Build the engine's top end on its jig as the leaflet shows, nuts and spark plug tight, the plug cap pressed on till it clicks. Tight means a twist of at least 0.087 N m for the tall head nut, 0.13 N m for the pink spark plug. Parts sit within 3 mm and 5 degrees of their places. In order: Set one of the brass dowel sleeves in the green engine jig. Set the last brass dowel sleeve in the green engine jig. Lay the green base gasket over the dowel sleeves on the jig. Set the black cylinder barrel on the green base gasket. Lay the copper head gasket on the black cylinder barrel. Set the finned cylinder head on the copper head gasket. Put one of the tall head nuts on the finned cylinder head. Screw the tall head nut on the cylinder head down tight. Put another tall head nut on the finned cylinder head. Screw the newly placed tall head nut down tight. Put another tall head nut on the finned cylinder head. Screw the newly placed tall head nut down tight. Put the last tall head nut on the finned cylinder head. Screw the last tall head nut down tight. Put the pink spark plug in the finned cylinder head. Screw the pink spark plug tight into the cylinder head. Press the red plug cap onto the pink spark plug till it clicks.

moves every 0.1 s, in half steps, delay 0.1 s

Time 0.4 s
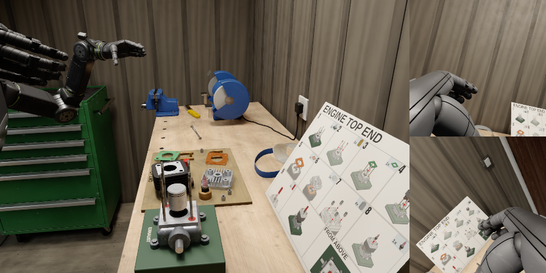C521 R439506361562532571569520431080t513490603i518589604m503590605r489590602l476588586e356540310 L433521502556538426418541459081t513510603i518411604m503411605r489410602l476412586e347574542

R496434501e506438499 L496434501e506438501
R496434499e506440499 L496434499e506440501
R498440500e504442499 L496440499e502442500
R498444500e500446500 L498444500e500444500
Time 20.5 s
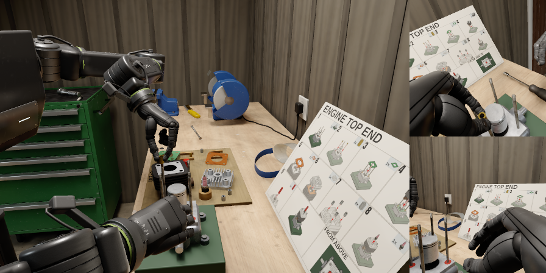C521 R480572348495563578586464535011t513527605i518551605m503551605r490552602l477553592e395555273 L472565390494592461402501518000t513469604i513451605m506463554r492465549l482465544e451531488

L498512502
L498510502
hold
hold
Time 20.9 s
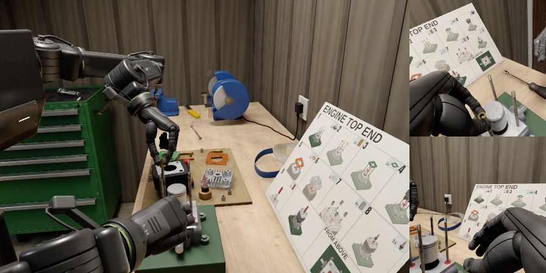C521 R480572348495563578586464535011t513527605i518551605m503551605r490552602l477553592e395555273 L472567391494592461402501518000t513469604i513451605m506463554r492465549l482465544e451532488

hold
L498518502
L498538502498500502500
L498556502
L498562502496500501500
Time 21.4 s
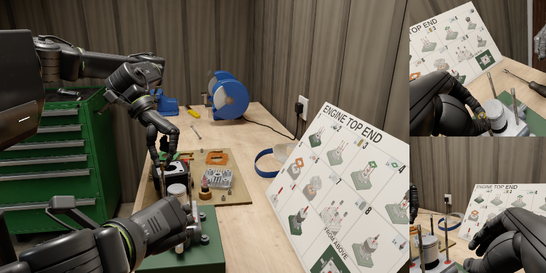C521 R480572347495563578586464535011t513527605i518551605m503551605r490552602l477553592e395555273 L472571390494592461402501518000t513469604i513451605m506463554r492465549l482465544e450535488

L498562502
L498562502496500501500
L498560502
L498560502e492524500
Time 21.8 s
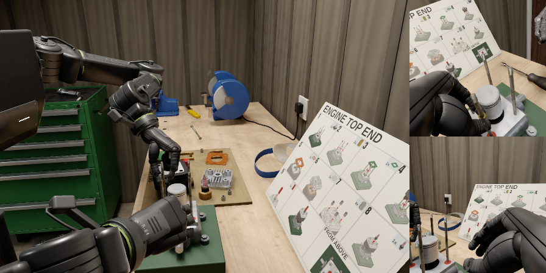C521 R480572348495563578586464535011t513527605i518551605m503551605r490552602l477553592e395555273 L472581390493591459402501518000t513469604i513451605m506463554r492465549l482465544e447541489

L498550502498500500500
L498538502
L498524500
L498516502
